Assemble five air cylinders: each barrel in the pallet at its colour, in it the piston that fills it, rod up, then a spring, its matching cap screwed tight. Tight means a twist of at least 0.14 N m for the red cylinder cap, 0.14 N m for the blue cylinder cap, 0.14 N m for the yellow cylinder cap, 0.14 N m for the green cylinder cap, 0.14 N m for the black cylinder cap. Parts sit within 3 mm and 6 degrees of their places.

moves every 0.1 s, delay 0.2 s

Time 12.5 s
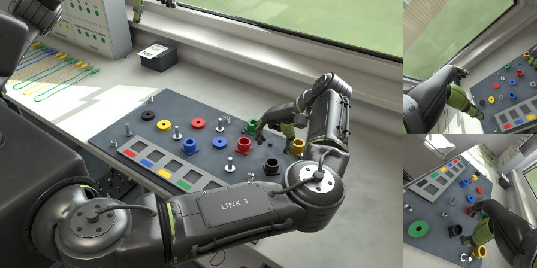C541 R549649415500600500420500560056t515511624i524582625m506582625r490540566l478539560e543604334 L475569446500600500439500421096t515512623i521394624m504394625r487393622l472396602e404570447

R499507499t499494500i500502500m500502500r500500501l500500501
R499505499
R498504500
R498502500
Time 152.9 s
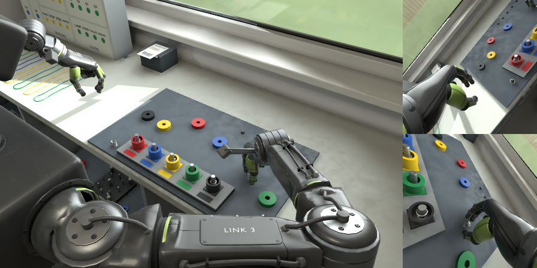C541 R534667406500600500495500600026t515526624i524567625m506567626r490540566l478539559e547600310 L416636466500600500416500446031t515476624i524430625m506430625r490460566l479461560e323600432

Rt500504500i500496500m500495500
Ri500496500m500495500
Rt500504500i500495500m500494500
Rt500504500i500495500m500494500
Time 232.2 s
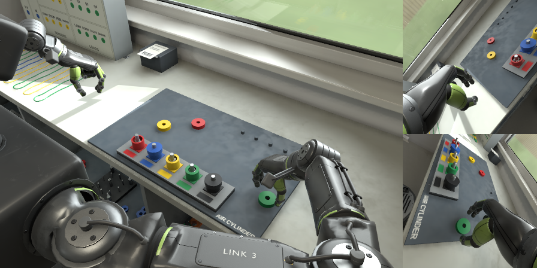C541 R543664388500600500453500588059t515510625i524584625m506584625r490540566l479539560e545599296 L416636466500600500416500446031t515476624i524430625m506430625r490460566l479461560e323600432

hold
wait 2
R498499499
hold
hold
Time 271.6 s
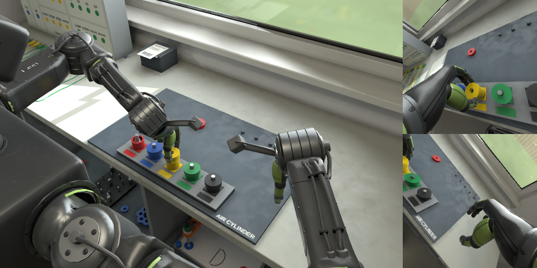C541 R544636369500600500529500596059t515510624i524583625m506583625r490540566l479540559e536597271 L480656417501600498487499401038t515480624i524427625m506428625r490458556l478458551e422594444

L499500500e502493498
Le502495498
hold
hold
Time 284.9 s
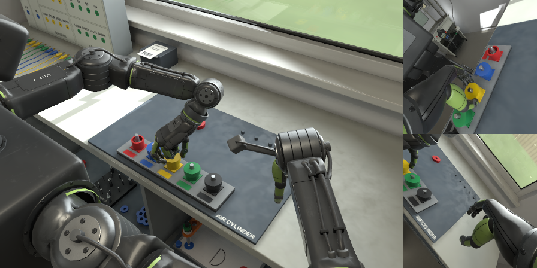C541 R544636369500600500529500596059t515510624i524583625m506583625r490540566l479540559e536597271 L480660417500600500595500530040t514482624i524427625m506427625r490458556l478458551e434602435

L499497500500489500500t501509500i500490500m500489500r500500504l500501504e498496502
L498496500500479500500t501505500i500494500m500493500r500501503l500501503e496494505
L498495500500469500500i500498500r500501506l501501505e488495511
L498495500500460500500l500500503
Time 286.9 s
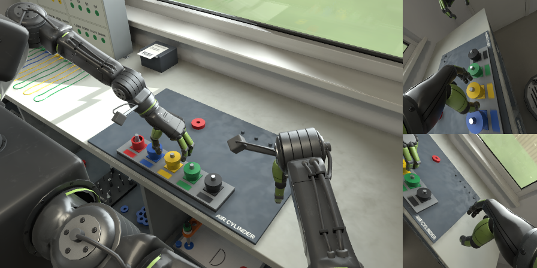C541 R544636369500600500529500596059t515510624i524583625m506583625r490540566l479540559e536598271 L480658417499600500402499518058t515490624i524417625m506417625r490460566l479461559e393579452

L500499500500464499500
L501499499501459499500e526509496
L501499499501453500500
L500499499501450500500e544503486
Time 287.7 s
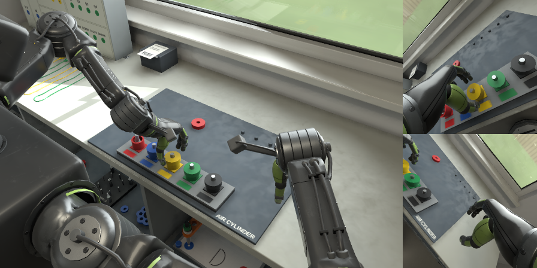C541 R544636369500600500529500596059t515510624i524583625m506583625r490540566l479540559e536598271 L481658416501600500455501411058t515490624i524417625m506417625r490460566l479461559e417585446

L499504500500479501500
L498503499500489501500
L498501499
hold
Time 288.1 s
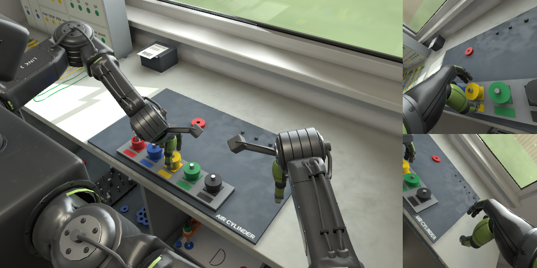C541 R544636369500600500529500596059t515510624i524583625m506583625r490540566l479540559e536598271 L481660416500600500488500401058t515490624i524417625m506417625r490460566l479461559e425589442

hold
Lt500494500i500505500m500505500
hold
Li500505500
Lt500496500i500505500m500504500
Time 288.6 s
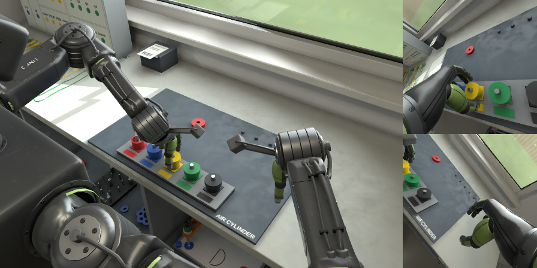C541 R544636369500600500529500596059t515510624i524583625m506583625r490540566l479540559e536598271 L481660416500600500488500401051t515486624i524420625m506420625r490460566l479461559e425589442

Lt500496500i500505500m500504500
Li500505500m500504500
Lt500496500i500505500m500504500
Lt500501500i499500500m500504500
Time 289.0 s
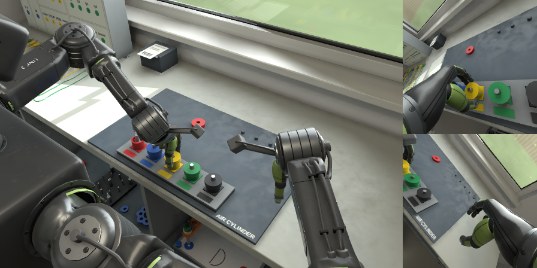C541 R544636369500600500529500596059t515510624i524583625m506583625r490540566l479540559e536598271 L481660416500600500488500401043t515482624i524425625m506424625r490460566l479461559e425589442

L499499500500503499500t500498500i500501500m501500500
L499500500500511499500t501491499i499504499m500502499r500500499l500500499e494494503
L498500500500521500500t501484497i499508498m500505498r500500497l500500497
L498501500500533500500t501482496i499509498m500507498l501500497
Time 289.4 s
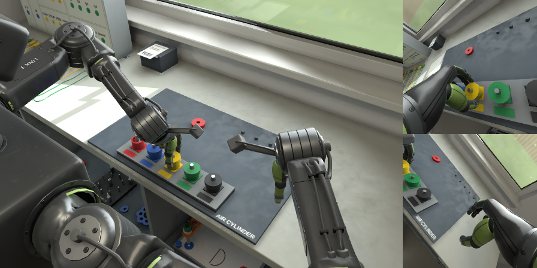C541 R544636369500600500529500596059t515510624i524583625m506583625r490540566l479540559e536598271 L481660416500600500480500402041t515482624i524426625m506426625r490460566l479461559e424588442

L498501501500542500500m500508498r500500497e467493517
L497501501499549500500i499509499r500500497l501499498
L497501501499553500500l500500498e456494516
L497501501499554499500t500483497r499500497l500500498
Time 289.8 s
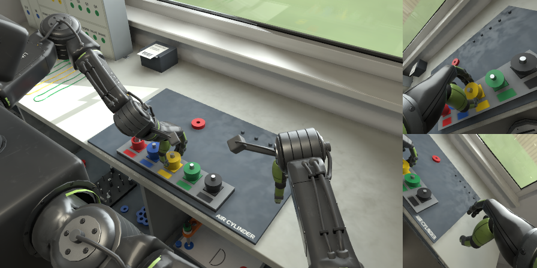C541 R544636369500600500529500596059t515510624i524583625m506583625r490540566l479540559e536598271 L481660416499600500429500430039t516481624i524427625m506427625r491460562l479461556e410585449

L497501501499549499500r499500497l500500498e467491507
L497501501500538499500
L497501501500528500500t499484497r500499497l500499498
L497502500499524500500e501481494
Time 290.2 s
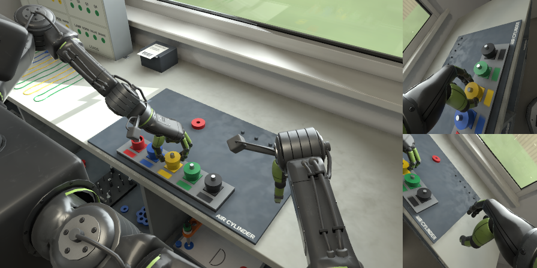C541 R544636369500600500529500596059t515510624i524583625m506583625r490540566l479540559e536597271 L480660416500600500400500494038t516480624i524426626m506427625r490460559l479460553e396580452

L497502500499523500500
L498501502500521500500i499510498r500499499l500499499
L498501502500520500500e498511504
L498502501500520500500e490534513
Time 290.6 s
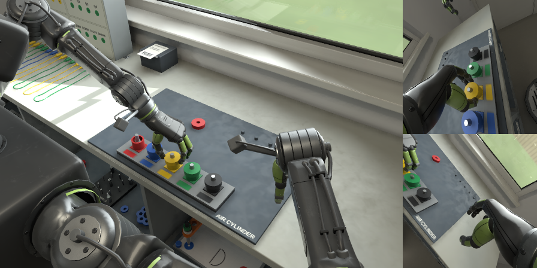C541 R544636369500600500529500596059t515510624i524583625m506583625r490540566l479540559e536598271 L480660416500600500404500528038t515479624i524426626m506426625r490459557l478459552e398573449

L498502501499521500500r500498499
L498502501499521500500e492540510
L498502500500523500500e497543507
L498502500500534501500e506551504
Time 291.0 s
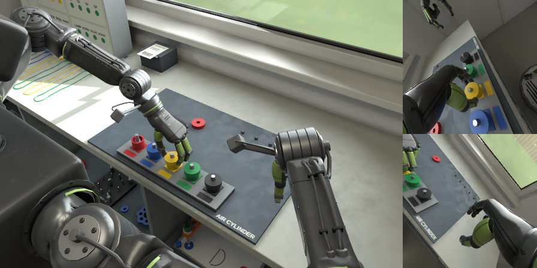C541 R544636369500600500529500596059t515510624i524583625m506583625r490540566l479540559e536597271 L480660417501600500417500556038t515480624i524427626m506426625r490457556l478459551e394587454

L497502501499545501500
L497502501499551501500
L498502500499554500500
L498502500499555500500e549508482
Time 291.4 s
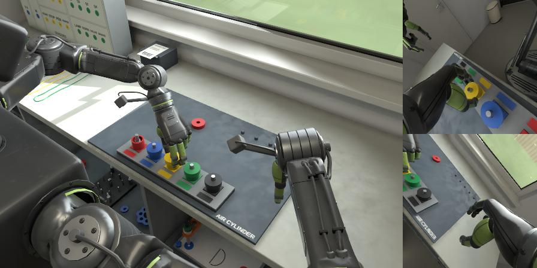C541 R544636369500600500529500596059t515510624i524583625m506583625r490540566l479540559e536598271 L480660417500600501464499593038t514479624i524426626m506426625r490457556l478459551e401604453

L497502500499555501500
L497502500500551501500e546494477
L498502500500546501500
L498502500500540501500
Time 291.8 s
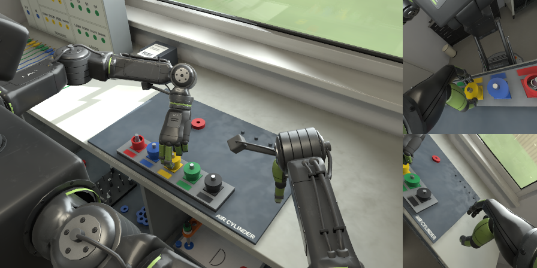C541 R544636369500600500529500596059t515510624i524583625m506583625r490540566l479540559e536597271 L480661417501600500542500591038t513480624i523427625m506426625r490457556l478459551e421604445

L497502500500535501500e523497483
L498502500500530501500
L498501500500525501500
L498501500500521501500
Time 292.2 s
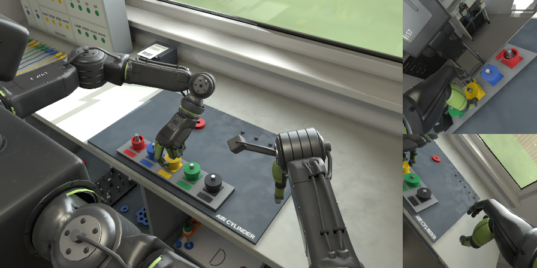C541 R544636369500600500529500596059t515510624i524583625m506583625r490540566l479540559e536597271 L480661417501600500580499560038t515480624i523427625m506427625r490457556l478459551e429603440

L498502500501518501500
L498502500501514501500
L498501500500511500500t496483497i500510498m500506499
L498501500500507500500
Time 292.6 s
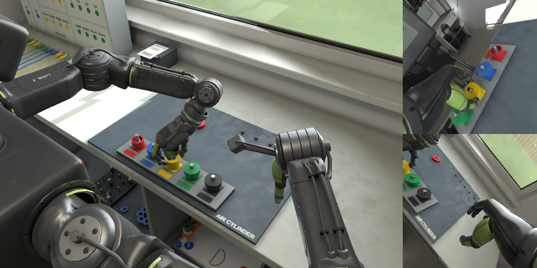C541 R544636369500600500529500596059t515510624i524583625m506583625r490540566l479540559e536597271 L480661416500600500594500533038t518480624i523427625m506428624r490457556l478459551e434602435

Lt493483496
hold
hold
Lt496491498i500505499m501503499
L498500500t500499500i500501500m500501500
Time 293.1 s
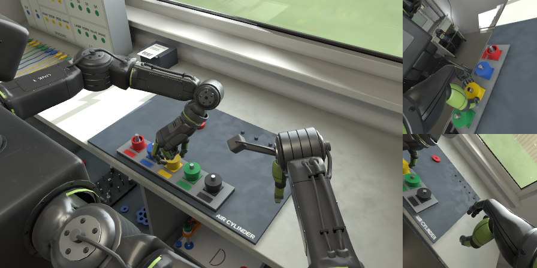C541 R544636369500600500529500596059t515510624i524583625m506583625r490540566l479540559e536597271 L480661416501600500596499528038t519481624i524427625m505428625r490457556l478459551e434602435

Lt500502500i500498500m500498500
L498498500t500504500i500496500m500496500
L498494500t498509500i500491500m500490500r500501502l500501501
L498488500t497510500i500491500m501490500r500502504
L499482502500494500500t497506500i499494500m501493500r500503505l501502505
L501478505500485500500t498501500r500501506e497488502
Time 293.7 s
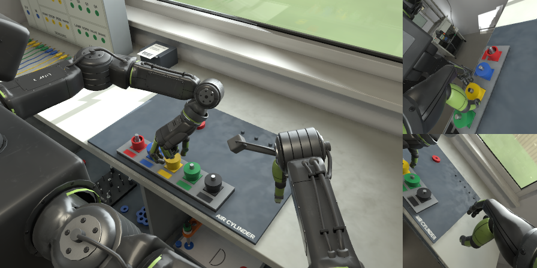C541 R544636369500600500529500596059t515510624i524583625m506583625r490540566l479540559e536597271 L480658417500600500596500527055t518489624i524418626m505419625r490458558l478459552e434601435

L503483513500471500500e495490505
L505490521500459500500t499499500r500500503l500500502
L506495524500454500500m501500501r500500502l500500502
L506497524500452500500r500500502
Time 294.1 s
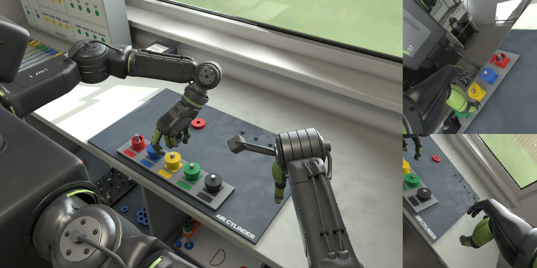C541 R544636369500600500529500596059t515510624i524583625m506583625r490540566l479540559e536598271 L482652422500600500577500564058t516490624i523416625m506416625r490459563l479461556e431598438

L506498523500451500500l500500502e476503517
Re500497499 L506499522500451499500r500501501e471499518
L506499522501452499500e467498518
L506501524501452500500e466501517
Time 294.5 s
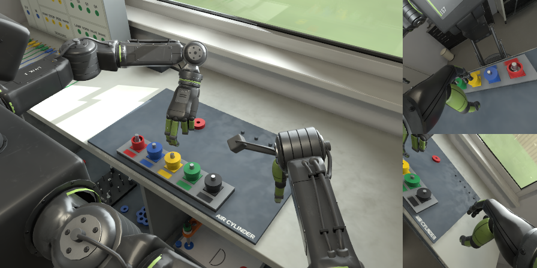C541 R544636369500600500529500596059t515510624i524583625m506583625r490540566l479540559e536597271 L486651432500600500514500599058t515490624i523416625m507416626r490459565l478461559e420599446

Re500497500 L507499524500452499500e467499515
L508500526501452499500e466495512
L507504529501453500500e472493509
L509503532501454499500
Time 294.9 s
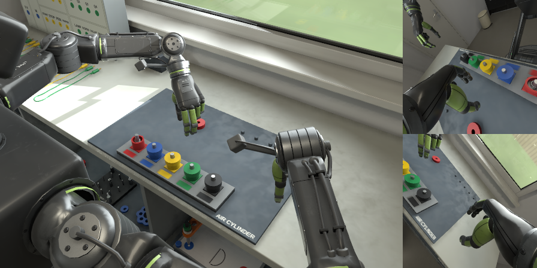C541 R544636369500600500529500596059t515510624i524583625m506583625r490540566l479540559e536597271 L489651444499600500444499583058t515490624i523416625m507416626r490460566l478461559e406598452

L511506537501457499500
L512511540501464499500
L511518535501475499500
L508522526501487500500e512510497
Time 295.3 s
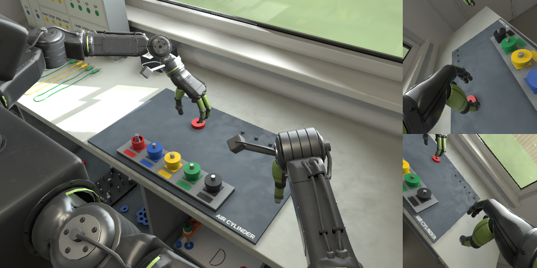C541 R544636369500600500529500596059t515510624i524583625m506583625r490540566l479540559e536598271 L494654460500600500406500533058t515490624i523416625m507416626r490460566l478461559e400596454

L503520514501495500500e509508497
L501514504
L499509500501500500500
hold
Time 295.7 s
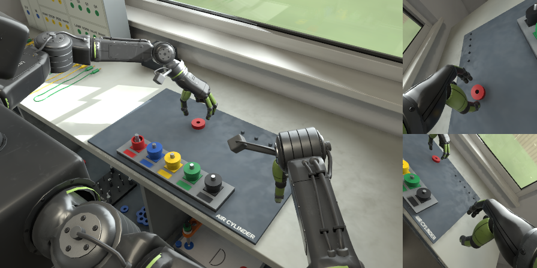C541 R544636369500600500529500596059t515510624i524583625m506583625r490540566l479540559e536598271 L497663467500600499402500521058t515490624i523416625m507416626r490460566l478461559e403600453

hold
L499500499
hold
hold
L498503499
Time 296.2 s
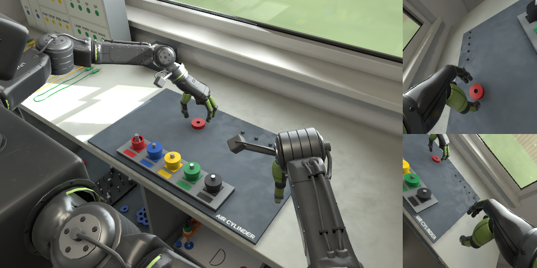C541 R544636369500600500529500596059t515510624i524583625m506583625r490540566l479540559e536597271 L497664467500600500402500521058t515490624i523416625m507416626r490460566l478461559e404600453

L499507498
L499510498
L499511499
L499508499
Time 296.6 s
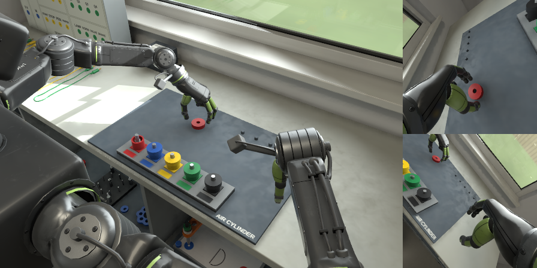C541 R544636369500600500529500596059t515510624i524583625m506583625r490540566l479540559e536597271 L497666467500600500402500521058t515490624i523416625m507416626r490460566l478461559e404602453

L499503499
hold
hold
Lt500495500i500505500m500505500
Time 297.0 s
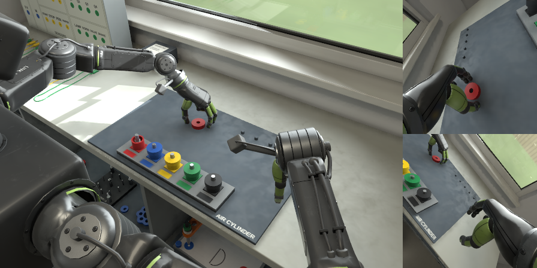C541 R544636369500600500529500596059t515510624i524583625m506583625r490540566l479540559e536597271 L498669466500600500402500521058t515490624i523416625m507416626r490460566l478461559e404603452

hold
Lt500495500m500506500
Lt500496500i500505500m500506500
Lt500496500i500505500m500506500
Lt500496500i500505500m500506500
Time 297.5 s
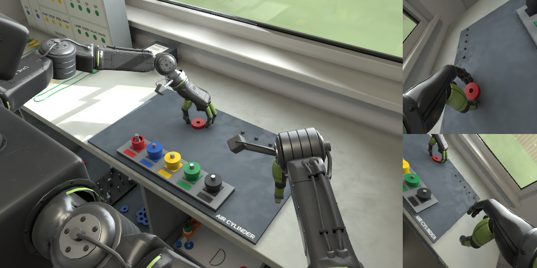C541 R544636369500600500529500596059t515510624i524583625m506583625r490540566l479540559e536597271 L497669466500600500402500521048t515485624i523421625m506422626r490460566l478461559e404603452

Lt500496500i500505500m500506500
Lt499501500i500505500m500501499
Li500505500
Lt500495499i500501499m500504498
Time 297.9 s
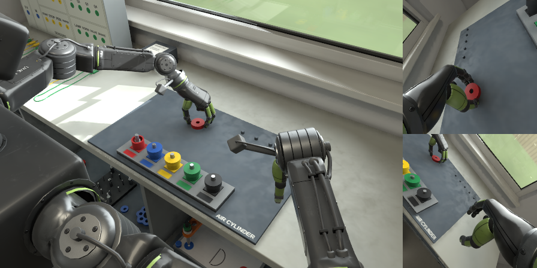C541 R544636369500600500529500596059t515510624i524583625m506583625r490540566l479540559e536597271 L498669466500600500402500521041t516483625i523427626m507427626r490460566l478461559e404603452

Lt501487498i500503499m500507498r500499498l501500499
Lr500500497l501500497
Lt501487498i500505499m500507499
Lt501486498m499508498r500500497
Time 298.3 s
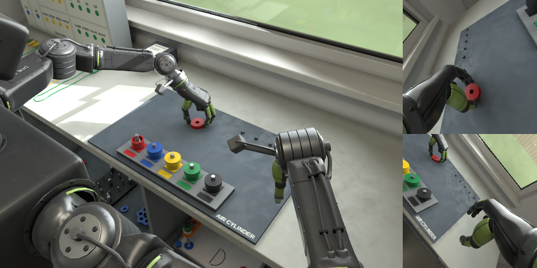C541 R544636369500600500529500596059t515510624i524583625m506583625r490540566l479540559e536597271 L497669466500600500402500521039t515482624i524429625m507428625r490460565l479461559e404603452

L499495500500499500500r500500497l500500498
L498490500500497500500i499505499l501499498
L496482498500492500500t501486498i499506499r500500497l501499498
L493475496500487500500m500508498l500499498
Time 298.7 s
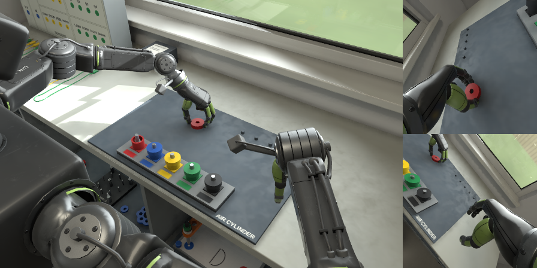C541 R544636369500600500529500596059t515510624i524583625m506583625r490540566l479540559e536597271 L498668466500600500402500520038t516482624i524429625m506428625r491460561l479461555e404602453

L487471492501481499500t501485497m500509498r499499497l500500498e484455501
L481472488501476500500t501482496i499508498m500510497l500500498e484441495
L477477486500474500500l500499498e489441489
L477484485499475500500r500499499e494450486
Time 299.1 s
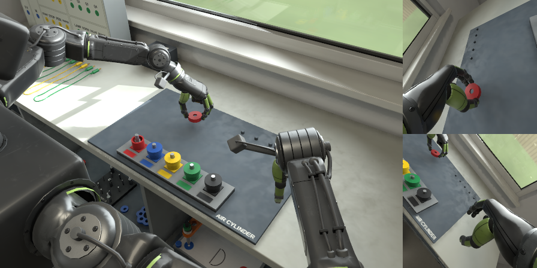C541 R544636369500600500529500596059t515510624i524583625m506583625r490540566l479540559e536598271 L494658464500600501400500497038t516482624i524429625m506428626r490460558l479460553e397584453

L477488485499476500500l500499499e494462487
L476490485499475501500e488480494
L473493483499472501500t500482497i499507499r500499499e482498502
L472493482500469500500e482508506
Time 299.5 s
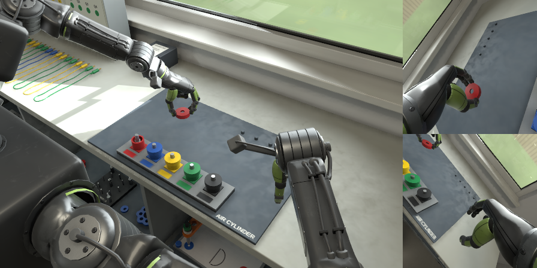C541 R544636369500600500529500596059t515510624i524583625m506583625r490540566l479540559e536598271 L484651457500600501408500461038t516481624i524429625m506428625r490459557l478459551e393567448

L469493480500466499500
L465495478500464500500
L462497475500463501500
L463499475500465501500
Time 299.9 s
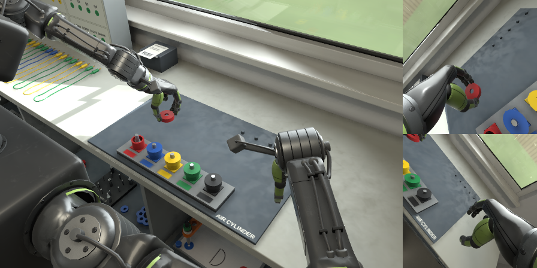C541 R544636369500600500529500596059t515510624i524583625m506583625r490540566l479540559e536598271 L471649449501600500436500423038t516481625i524429625m506428625r490458556l478458551e387567449

L465503477500471501500e513493495
L470508481500477501500e513496497
L481511489500486501500
L492512495499493502500
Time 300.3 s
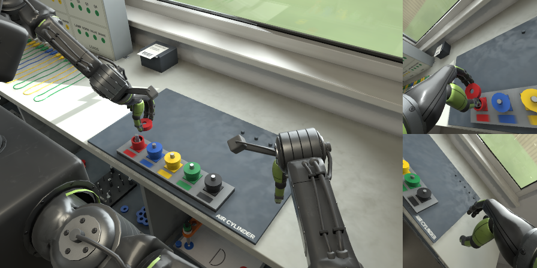C541 R544636369500600500529500596059t515510624i524583625m506583625r490540566l479540559e536598271 L456650439501600501478501402038t515481625i524429625m506428625r490458556l478458551e391565447

L497509498
L498504500
L498501500
L499501499
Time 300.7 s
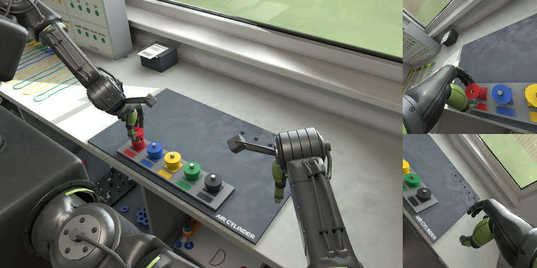C541 R544636369500600500529500596059t515510624i524583625m506583625r490540566l479540559e536598271 L453654437500600500488500401038t515481625i524429625m506428625r490458556l478458551e394567448

hold
L499500500
hold
hold
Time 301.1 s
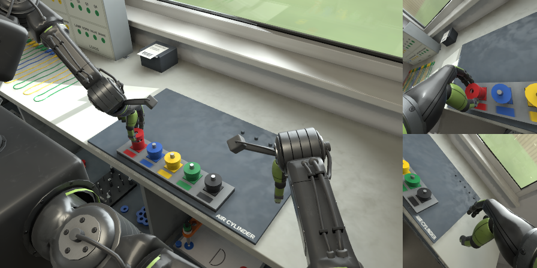C541 R544636369500600500529500596059t515510624i524583625m506583625r490540566l479540559e536598271 L453655437500600500488500401038t515481625i524429625m506428625r490458556l478458551e395567448

hold
L498500501500500498500
L498500501500500497500
L498501501
L498501501499500498500
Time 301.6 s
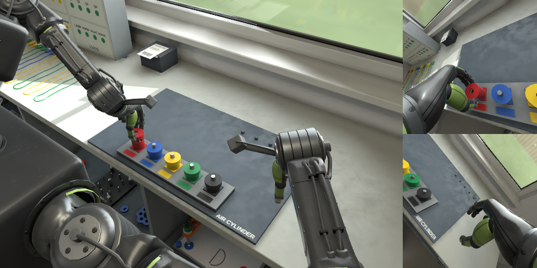C541 R544636369500600500529500596059t515510624i524583625m506583625r490540566l479540559e536598271 L453655438502600500488500401038t515481625i524429625m506428625r490458556l478458551e393568448

L499501501
L499501500
L499502500
L498503500
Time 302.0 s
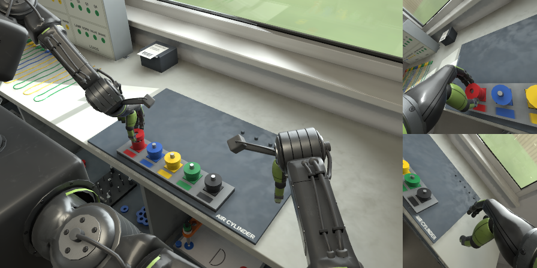C541 R544636369500600500529500596059t515510624i524583625m506583625r490540566l479540559e536598271 L453656438503600499488499401038t515481625i524429625m506428625r490458556l478458551e392569449

L498503500
hold
L499500499
hold
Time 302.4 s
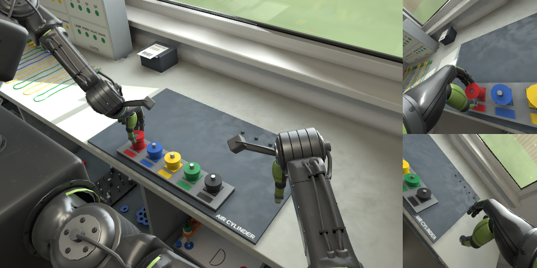C541 R544636369500600500529500596059t515510624i524583625m506583625r490540566l479540559e536598271 L453657438503600499488499401038t515481625i524429625m506428625r490458556l478458551e393569449

hold
L499499500
hold
L499502500
L498504500
L498505500
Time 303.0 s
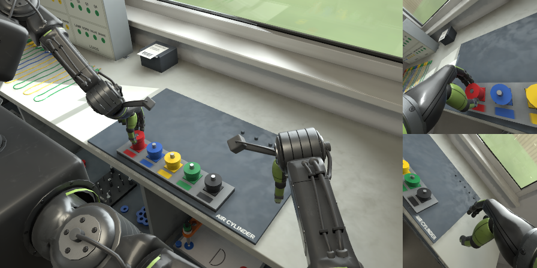C541 R544636369500600500529500596059t515510624i524583625m506583625r490540566l479540559e536598271 L453658438503600499488499401038t515481625i524429625m506428625r490458556l478458551e393570449

L499504500500501500500t500483496i498508498m501510496r499499500e500508503
L499502500500508500500e490512506
L498502500500517500500
L498502500500528500500e468513507
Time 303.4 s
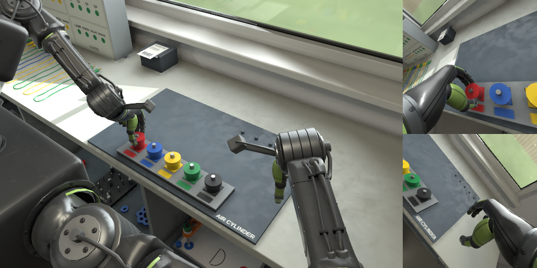C541 R544636369500600500529500596059t515510624i524583625m506583625r490540566l479540559e536598271 L453659438503600499483500401038t515482624i523429625m506428625r490457556l478458551e391573451

L498502500500537500500e455517508
L498502500499545500500e445521505
L498502500499549500500
L497502500500547499500
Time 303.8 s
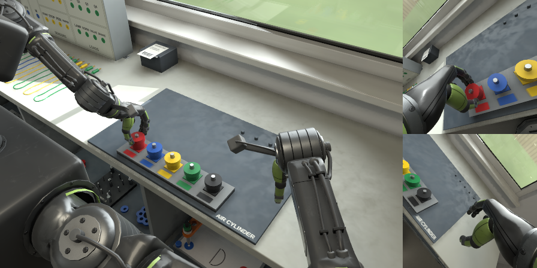C541 R544636369500600500529500596059t515510624i524583625m506583625r490540566l479540559e536597271 L453659438502600497436499423038t516482624i523430625m507429624r489457556l478458551e374579453

L497502499500543499500e477491493
L498502500499537499500
L498502500499528499500
L497501500500522500500
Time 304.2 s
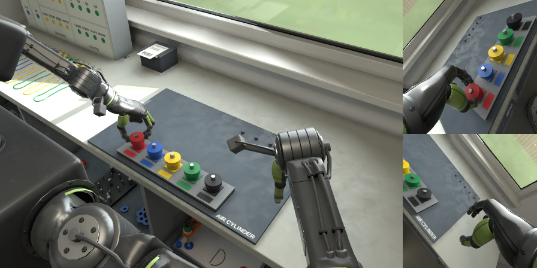C541 R544636369500600500529500596059t515510624i524583625m506583625r490540566l479540559e536598271 L453659438500600497403499477038t516482624i523429625m507429624r489457556l478458551e363576451

L498501501500520500500e506492498
L498502501500520500500e497511503
L498502501500523499500e489531508
L498502501500527500500e489543510
